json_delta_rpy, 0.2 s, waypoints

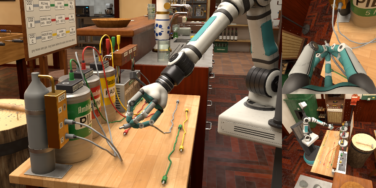R 313 565 178, 31 68 -66, -26 -61 -75, 10, tips 0 -12 142, 9 -3 142, 10 9 144, -10 8 144, -9 -4 142. Base. Camera -281 1355 547, 56 -79 -27, -82 -58 0

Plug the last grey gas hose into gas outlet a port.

{"arm": {"position": {"x": 14.4, "y": 16.6, "z": 17.0}, "rotation": {"roll": 0.7, "pitch": -0.9, "yaw": -9.5}, "grip": 0.00, "thumb": {"thumb_x": 0.0, "thumb_y": 6.0, "thumb_z": -3.7}, "index": {"index_x": -11.4, "index_y": 4.4, "index_z": -7.7}, "middle": {"middle_x": -12.1, "middle_y": -11.0, "middle_z": -10.2}, "ring": {"ring_x": 11.9, "ring_y": -10.6, "ring_z": -9.5}, "little": {"little_x": 11.8, "little_y": 4.9, "little_z": -7.9}}}
